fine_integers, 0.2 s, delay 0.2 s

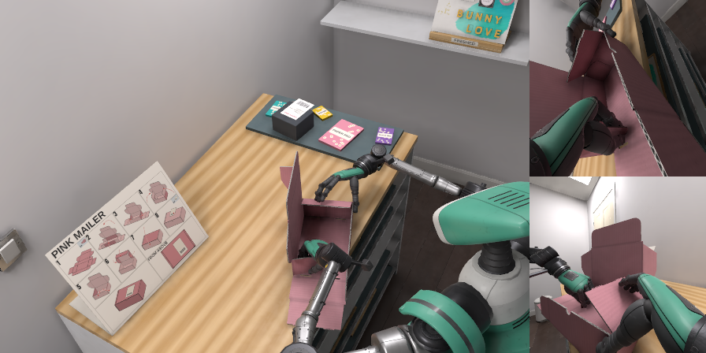R 584 -14 952, -40 73 -56, 51 68 53, 96, tips 17 -15 122, 21 108 123, 4 108 124, -13 109 121, -28 106 101. L 503 173 879, 27 29 -92, -75 66 -1, 0, tips 12 -36 125, 20 -50 125, 5 -49 124, -12 -49 121, -27 -50 109. Base. Camera -222 809 2173, 60 -41 -69, -63 -77 -8
58432,-1371,95203,-4435,-22997,-9617,9600,1692,-1496,12164,2080,10775,12279,353,10841,12408,-1269,10887,12088,-2803,10648,10074,50321,17349,87896,-11459,25117,2144,0,1193,-3579,12456,2019,-4972,12535,452,-4922,12396,-1220,-4894,12102,-2737,-5041,10947,0,0,0

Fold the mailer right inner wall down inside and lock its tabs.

58024,-59,93066,-4319,-25610,-7184,9418,1441,-1175,12245,2074,10780,12276,392,10680,12471,-1262,10881,12092,-2804,10644,10076,50108,17685,85659,-11446,25417,2478,0,1571,-5533,11823,1981,-4158,12161,458,-4804,12333,-1217,-4875,12092,-2735,-5025,10942,0,-3,-2
